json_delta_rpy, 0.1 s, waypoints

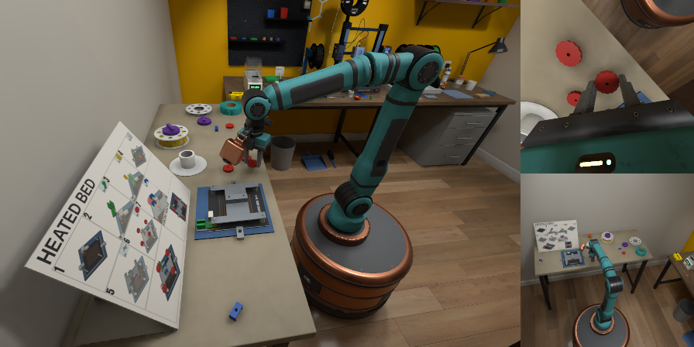R 530 166 43, 0 0 -100, -96 28 0, 41. Camera 424 906 563, 8 -79 -61, -99 -14 6

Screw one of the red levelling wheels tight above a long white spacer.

{"arm": {"position": {"x": -40.6, "y": 31.4, "z": 15.5}, "rotation": {"roll": -0.2, "pitch": -0.1, "yaw": 29.1}, "grip": 0.28}}
